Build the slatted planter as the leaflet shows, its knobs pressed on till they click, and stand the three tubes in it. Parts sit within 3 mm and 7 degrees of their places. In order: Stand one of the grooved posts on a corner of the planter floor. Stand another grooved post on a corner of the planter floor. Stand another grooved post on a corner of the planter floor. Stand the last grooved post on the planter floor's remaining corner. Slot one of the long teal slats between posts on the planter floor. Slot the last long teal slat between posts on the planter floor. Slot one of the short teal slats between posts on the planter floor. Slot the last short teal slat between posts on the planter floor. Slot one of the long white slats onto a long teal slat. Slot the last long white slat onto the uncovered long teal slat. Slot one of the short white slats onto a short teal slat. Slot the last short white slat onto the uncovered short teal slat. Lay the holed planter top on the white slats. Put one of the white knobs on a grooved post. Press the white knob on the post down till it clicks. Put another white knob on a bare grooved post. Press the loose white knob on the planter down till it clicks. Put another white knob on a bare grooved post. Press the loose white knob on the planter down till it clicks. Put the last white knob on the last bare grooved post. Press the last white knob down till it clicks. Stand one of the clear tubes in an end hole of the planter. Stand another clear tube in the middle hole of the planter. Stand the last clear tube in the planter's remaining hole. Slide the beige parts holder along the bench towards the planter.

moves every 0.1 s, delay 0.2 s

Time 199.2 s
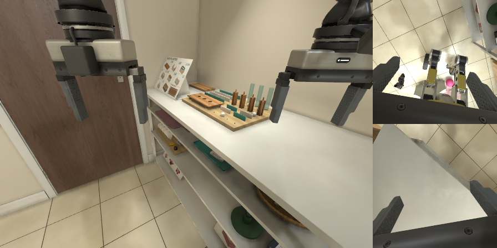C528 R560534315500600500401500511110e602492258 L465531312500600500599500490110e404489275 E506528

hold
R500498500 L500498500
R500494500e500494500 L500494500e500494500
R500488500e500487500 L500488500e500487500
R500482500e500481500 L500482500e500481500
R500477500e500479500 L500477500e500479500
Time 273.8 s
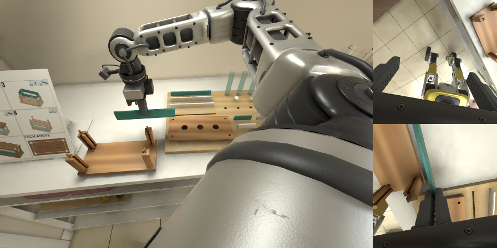C548 R460586338501600500494500600004e528521347 L410522251500600500566500575110e405481180 E451548

R463491478500499501500
R475503484
R487509491
R495506497
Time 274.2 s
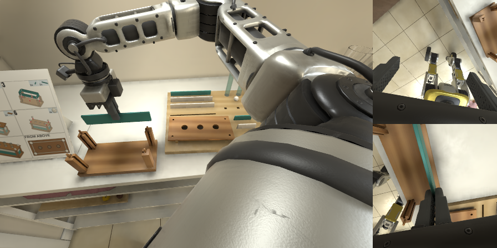C548 R443581328500600500493500600004e512520344 L410522251500600500566500575110e405481180 E451548

hold
hold
hold
hold
hold
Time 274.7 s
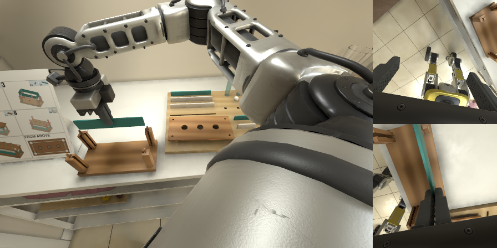C548 R441583326500600500493500600004e511520343 L410522251500600500566500575110e405481180 E451548

R501500500
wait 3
R500501500e498496499
R500504500
R500505500
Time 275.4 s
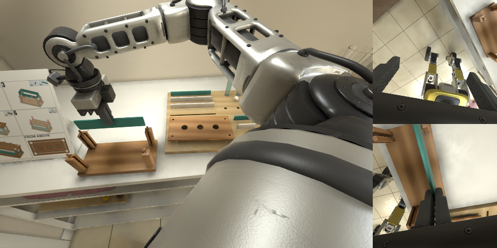C548 R441584326500600500493500600004e511520343 L410522251500600500566500575110e405481180 E451548

R500506500
R500506500
R500506499
R500506500
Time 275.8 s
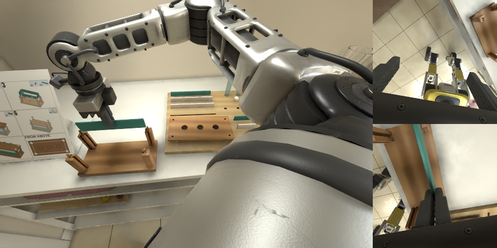C548 R441587326500600500493500600004e511521343 L410523251500600500566500575110e405481180 E451548

R500506500
R500505500
R500505500
R500506500
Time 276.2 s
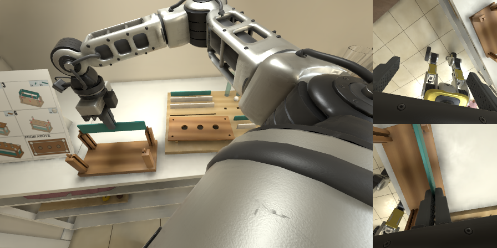C548 R441589326500600500493500600004e510522343 L410523251500600500566500575110e405481180 E451548

R500506500
R500500500500500500500
hold
hold
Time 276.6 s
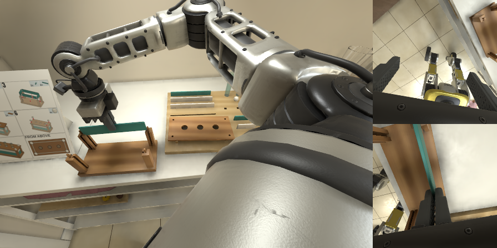C548 R441589326501600501493500600004e510522343 L410523251500600500566500575110e405481180 E451548

hold
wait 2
R500489500499501501500
R500480500
R500484500
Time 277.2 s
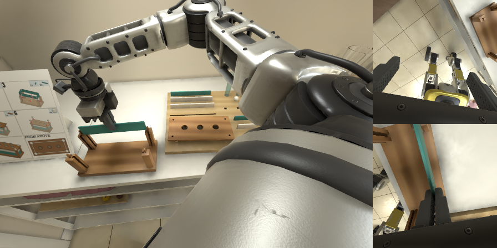C548 R441588326500600500493500600004e510522343 L410523251500600500566500575110e405481180 E451548

R500494499
hold
R500500500
hold
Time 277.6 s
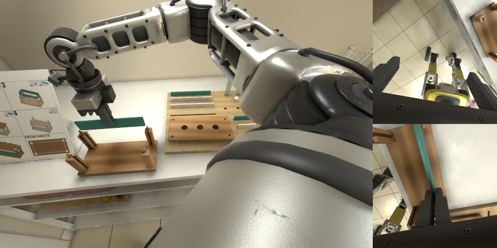C548 R441584326500600500493500600004e511520343 L410523251500600500566500575110e405481180 E451548

R500503500
R499505500
R499506500
R500506500
R500506500
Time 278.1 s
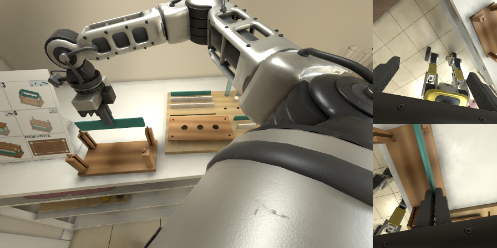C548 R441585326500600500494500600004e511521343 L410523251500600500566500575110e405481180 E451548

R500506500
R500506500
R500506500
R500505500
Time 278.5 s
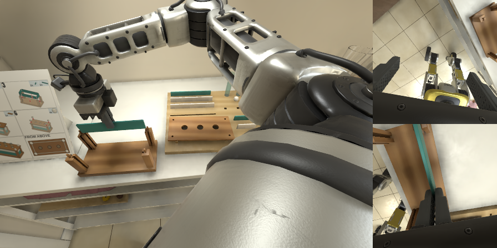C548 R441588326500600500494500600004e511522343 L410523251500600500566500575110e405481180 E451548

R500505500
R500506500
hold
hold
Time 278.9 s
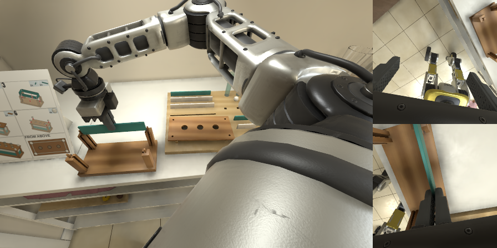C548 R441590326500600500493500600004e510523343 L410523251500600500566500575110e405481180 E451548

R500500500
hold
R500501500
R500510500
R500522500
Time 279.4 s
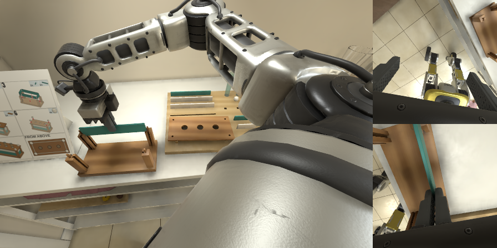C548 R441591326500600500494500600004e510523343 L410523251500600500566500575110e405481180 E451548

R500530500
R500532500
R500529500500499500500
R500523500
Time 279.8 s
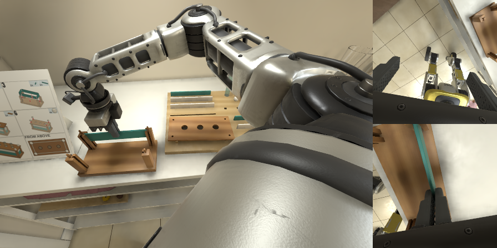C548 R441604326500600499493501600004e509529343 L410523251500600500566500575110e405481180 E451548

R500515500
R500508500500500500516
hold
hold
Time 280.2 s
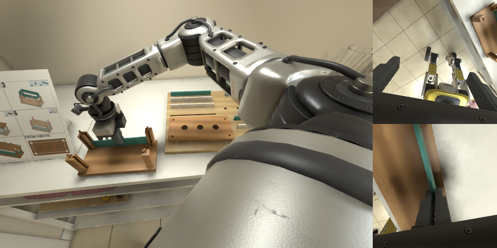C548 R441609326500600499493501600012e508532343 L410523251500600500566500575110e404481180 E451548

hold
R501499500
R504487504
R508472510
R517473522e522483507
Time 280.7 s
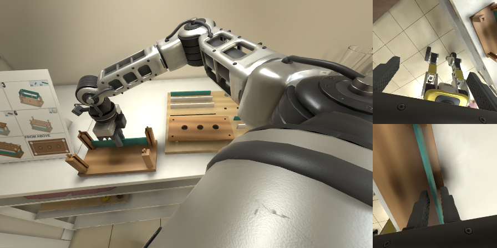C548 R442608327500600499493501600020e509532343 L410523251500600500566500575110e405481180 E451548

R528486533500501500503
R534495541
R536498542
R536499542
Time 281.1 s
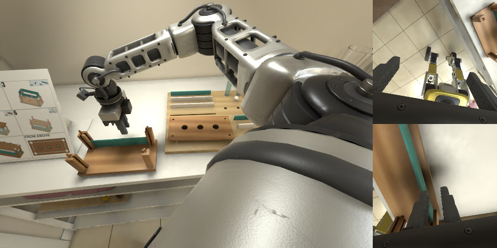C548 R452599339500600500494500600023e522527346 L410522251500600500566500575110e405481180 E451548

R535499542
R535498543
R535498542500501500503
R535499542e525497498
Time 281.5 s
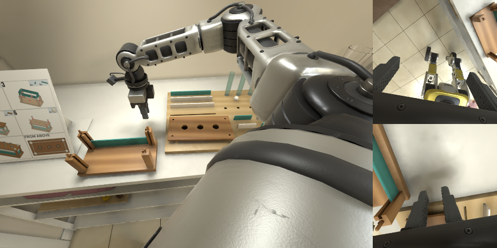C548 R465599355500600499493501600023e537527347 L410522251500600500566500575110e405481180 E451548

R535499542
R535499542
R536500542
R535499542
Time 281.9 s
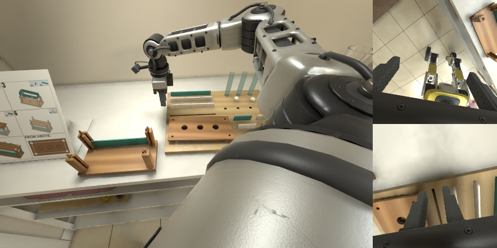C548 R481599373499600499494501600026e547528346 L410523251500600500566500575110e404481180 E451548

R535498542500501499503
R535498542
R533499541
R527502532501500500500
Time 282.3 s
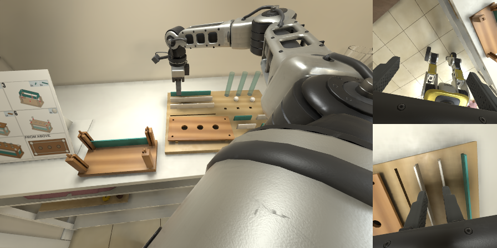C548 R496598390500600499495501600029e550529346 L410523251500600500566500575110e404481180 E451548

R518506522
R510506512
hold
hold
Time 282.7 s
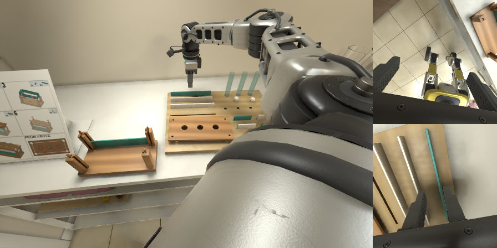C548 R506600403500600499495501600029e548531346 L410523251500600500566500575110e404481180 E451548

hold
R499515500500500500491
R499530500
R500533500
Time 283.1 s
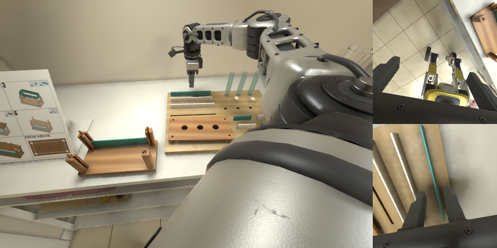C548 R507602403500600500495500600020e548531346 L410523251500600500566500575110e404481180 E451548

R500526500
R500516499
R499507500
R500501500
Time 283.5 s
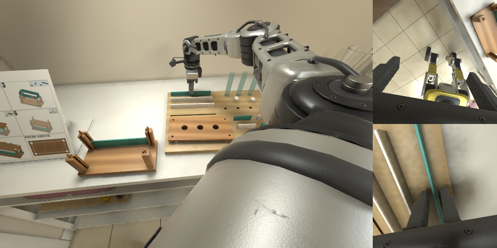C548 R506613403500600499495501600020e545536346 L410523251500600500566500575110e404481180 E451548

hold
hold
R500500500500500500480
hold
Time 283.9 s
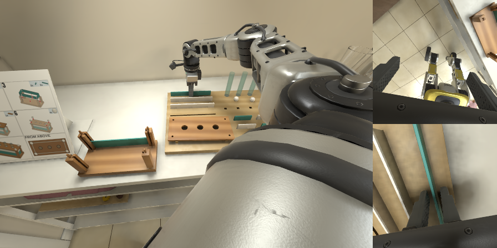C548 R506614403500600499495501600020e545536346 L410523251500600500566500575110e404481180 E451548

R500500500
hold
R500498500
R500487500
R498475497
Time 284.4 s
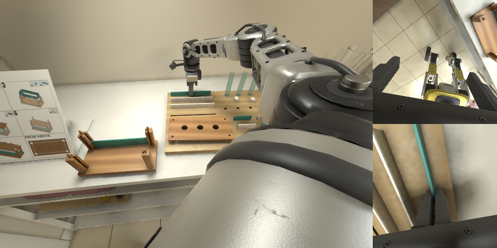C548 R506613403500600499495501600004e545536346 L410523251500600500566500575110e404481180 E451548

R490469484e515481499
R481470470
R475476460
R472483456
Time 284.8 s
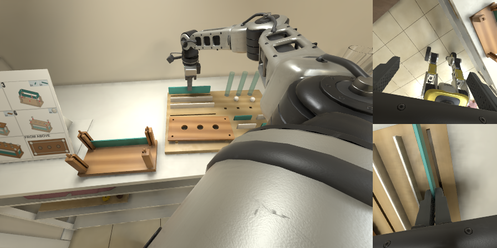C548 R502601397500600500495500600004e550529346 L410522251500600500566500575110e405481180 E451548

R470487454
R470488453
R470487453500499500500
R470487453
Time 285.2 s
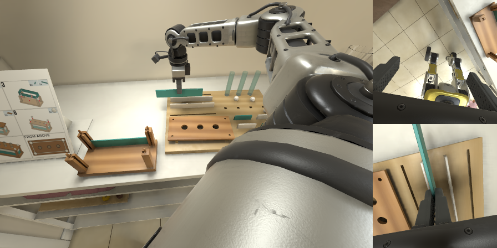C548 R488594375500600500495500600004e553527345 L410522251500600500566500575110e405481180 E451548

R470487454
R471488454e482491503
R470487454
R470487454
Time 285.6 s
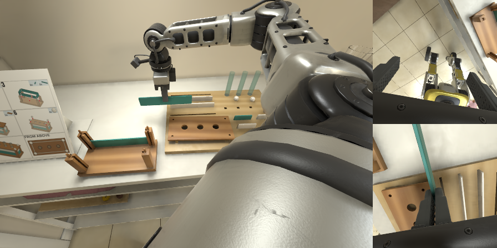C548 R475589355500600500494500600004e547525346 L410523251500600500566500575110e405481180 E451548

R471488453
R471487453
R470487454499499500500e466490499
R470487454e461488496
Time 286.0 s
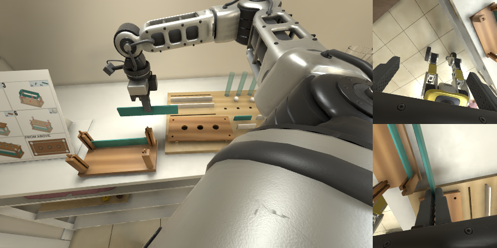C548 R463584335500600500494500600004e535522347 L410523251500600500566500575110e404481180 E451548

R470488454
R470488454
R471492454
R473499457
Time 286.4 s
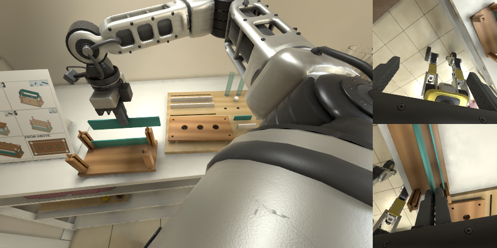C548 R451579318501600500494500600004e518517345 L410523251500600500566500575110e405481180 E451548

R481510469500499500500
R489518484
R496514494
R500506499
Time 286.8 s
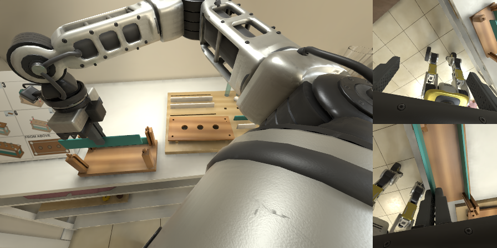C548 R443582305501600500493500600004e505518341 L410523251500600500566500575110e405481180 E451548

hold
hold
hold
R500502500
R500505500
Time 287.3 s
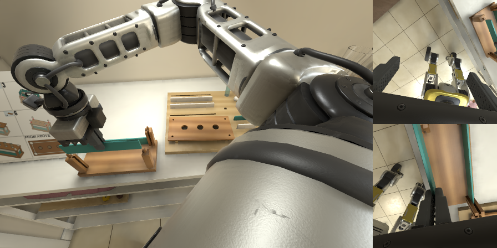C548 R443584305500600500493500600004e504519340 L410523251500600500566500575110e405481180 E451548

R500506500
R500506500
R500506500
R500506500
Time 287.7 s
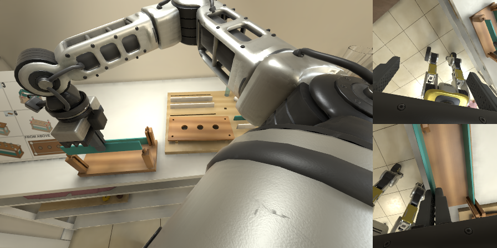C548 R443586305500600500493500600004e504520340 L410523251500600500566500575110e405481180 E451548

R500505500
R500505500
R500506500
R500506500
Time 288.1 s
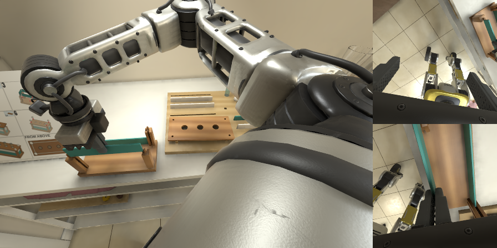C548 R443588305500600500493500600004e504521341 L410523251500600500566500575110e405481180 E451548

R500506500
R500504500e500498500
hold
hold
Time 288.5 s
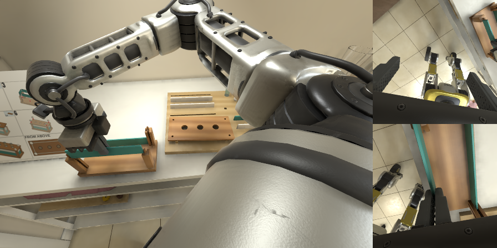C548 R443591305500600500493500600004e504522340 L410523251500600500566500575110e405481180 E451548

R500500500
hold
R500509500
R500521500
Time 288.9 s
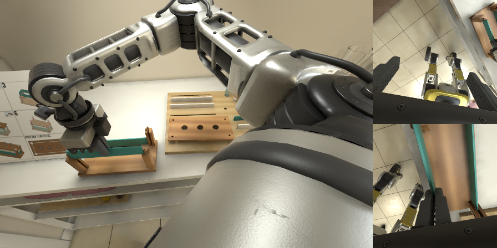C548 R443591305500600500493500600004e504522340 L410523251500600500566500575110e404481180 E451548

R500530500
R500532501
R500529500500500501500
R500524500
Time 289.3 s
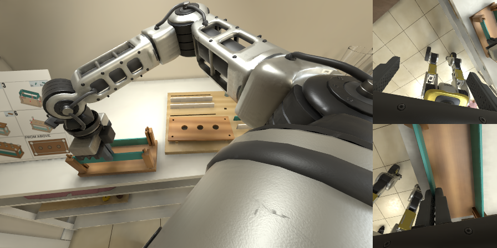C548 R443604305501600500493500600004e502527340 L410523251500600500566500575110e404481180 E451548

R500516500
R500508500500500500516
R500503500
hold
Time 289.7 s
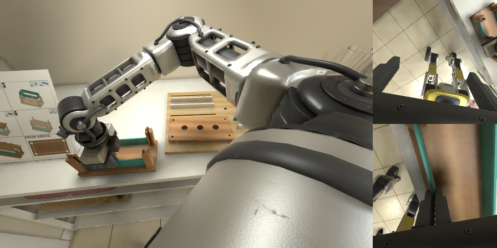C548 R443609305500600499493501600018e502531340 L410523251500600500566500575110e404481180 E451548

hold
R500499500
R503485502
R508466504
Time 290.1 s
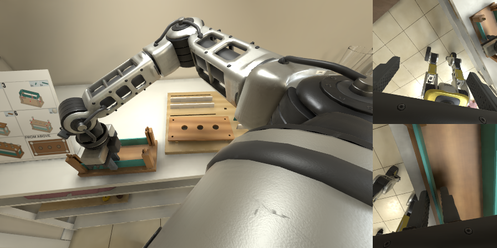C548 R443609305500600499493501600020e501532340 L410523251500600500566500575110e404481180 E451548

R522458510
R538462518500501500503
R551475524e556483514
R557487526
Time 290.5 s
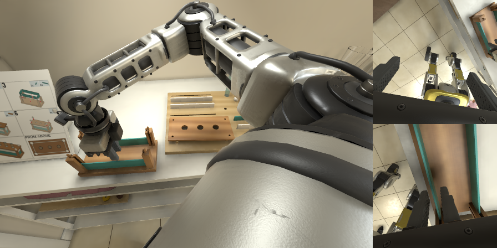C548 R452595309500600500493500600023e513524344 L410523251500600500566500575110e405481180 E451548

R560497527
R560503528
R560507528
R560507528
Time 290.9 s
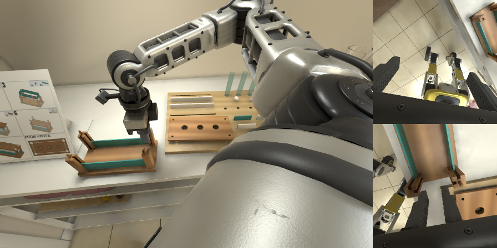C548 R479592322499600499494500600023e543523347 L410523251500600500566500575110e404481180 E451548

R560507528500501499500
R560506528500501499503
R560506528
R559506528
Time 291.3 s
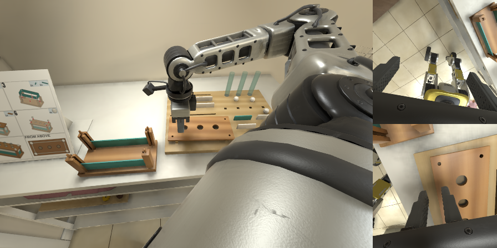C548 R505595333499600499494501600026e573529336 L410523251500600500566500575110e404481180 E451548

R560507528e547514454
R560506528e539516454
R559506528
R559506528
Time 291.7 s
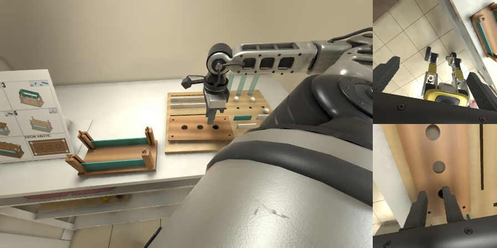C548 R527597344499600499495501600026e594535317 L410523251500600500566500575110e404481180 E451548

R558506528501501499503
R556506527e511504477
R546507522e507505484
R532509515500500500500
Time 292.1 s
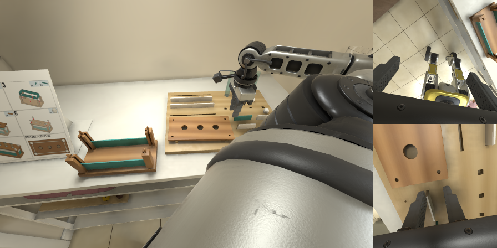C548 R555600356500600500496500600029e602537303 L410523251500600500566500575110e404481180 E451548

R516508508
R506504503
hold
hold
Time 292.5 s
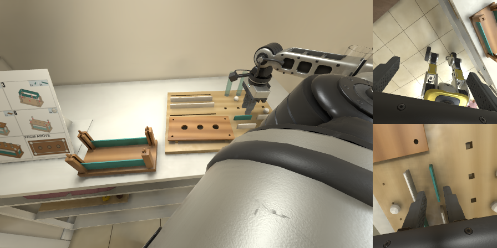C548 R561602359500600500496500600029e603537301 L410522251500600500566500575110e405481180 E451548

hold
R499500500
hold
R498500500
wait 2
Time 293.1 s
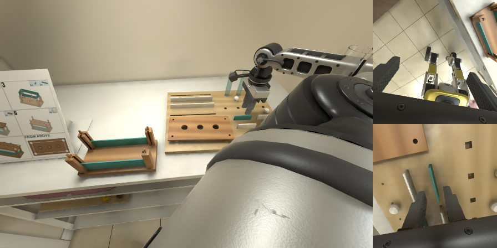C548 R561602359500600500496500600029e603537301 L410522251500600500566500575110e405481180 E451548

hold
R500512499500500500492
R500524499
R500527500e498502504
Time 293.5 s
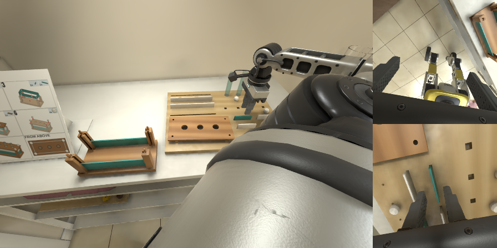C548 R561603359500600500496500600029e603537302 L410522251500600500566500575110e405481180 E451548

R500522500e498505503
R500513500e499501502
R500505500500500500479e499500502
hold
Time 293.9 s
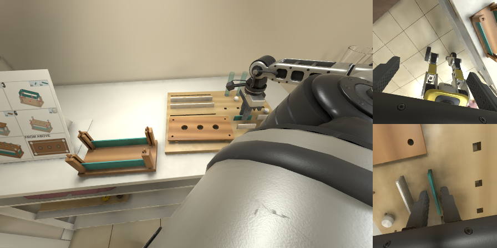C548 R561613359500600500496500600021e602538303 L410523251500600500566500575110e405481180 E451548

hold
hold
R500498500
R500488500
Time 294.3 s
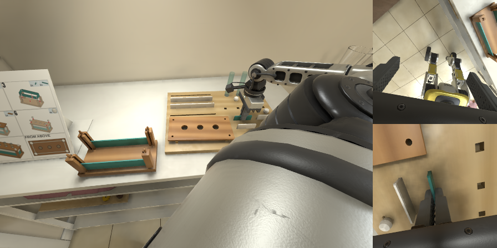C548 R561613359500600500496500600004e602538303 L410523251500600500566500575110e405481180 E451548

R497477498500501500500
R484471492500508500500
R469471486500515500500e498501504
R456476480500521500500e494502512
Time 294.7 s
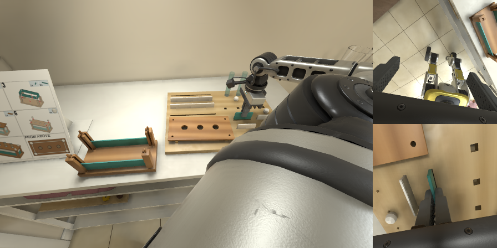C548 R558605358500600500500500600004e602537302 L410523251500600500566500575110e404481180 E451548

R449483477500525500500e489500521
R446487475500526500500e486497527
R446488475499526500500e481494533
R446488475499527501500e474492537
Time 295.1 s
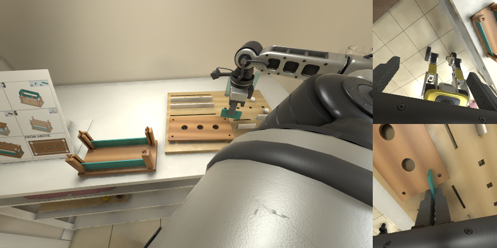C548 R537597348500600501533499594004e598537310 L410523251500600500566500575110e404481180 E451548

R446488475500527501500
R446488475500527500500
R446488475500527500500
R446488475500527501500
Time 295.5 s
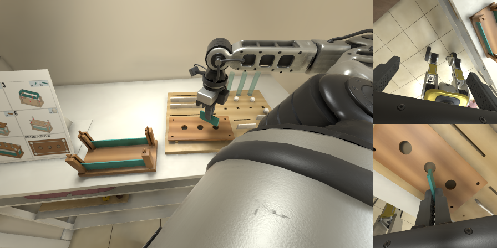C548 R514592338500600500566500575004e585532327 L410523251500600500566500575110e404481180 E451548

R446487475500527501500
R446487475499527501500e439479528
R446488475499527500500e435478522
R448488476500526500500
